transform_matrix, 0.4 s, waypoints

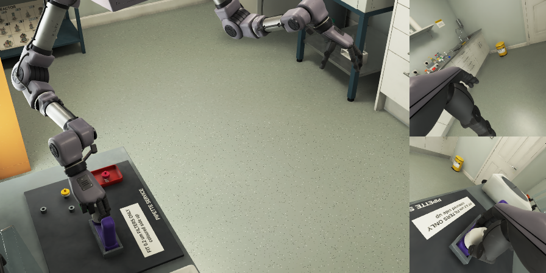R 420 -458 857, 0 1 -100, 100 -1 0, 32, tips 14 23 124, 23 70 125, 5 70 125, -12 43 55, -28 40 51. L 577 429 1061, 13 -4 -99, -86 -50 -9, 96, tips 15 12 123, 26 -105 124, 5 -106 125, -16 -106 122, -40 -102 103. Base. Camera 1515 -969 1990, -61 52 -60, 66 75 -2
right matrix: 0.008 1.000 0.000 0.420 1.000 -0.008 0.009 -0.458 0.009 -0.001 -1.000 0.857; gripper: 0.032; thumb: 0.014 0.023 0.124; index: 0.023 0.070 0.125; middle: 0.005 0.070 0.125; ring: -0.012 0.043 0.055; little: -0.028 0.040 0.051
left matrix: 0.492 -0.861 0.128 0.577 -0.866 -0.499 -0.037 0.429 0.096 -0.093 -0.991 1.061; gripper: 0.096; thumb: 0.015 0.012 0.123; index: 0.026 -0.105 0.124; middle: 0.005 -0.106 0.125; ring: -0.016 -0.106 0.122; little: -0.040 -0.102 0.103
base: 0.000 0.000 0.000

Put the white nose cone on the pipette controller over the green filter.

right matrix: 0.735 0.678 0.007 0.420 0.678 -0.735 -0.002 -0.459 0.003 0.006 -1.000 0.854; gripper: 0.017; thumb: 0.020 0.066 0.106; index: 0.021 0.047 0.117; middle: 0.005 0.048 0.116; ring: -0.012 0.042 0.056
left matrix: 0.492 -0.861 0.128 0.577 -0.866 -0.500 -0.036 0.429 0.095 -0.093 -0.991 1.061
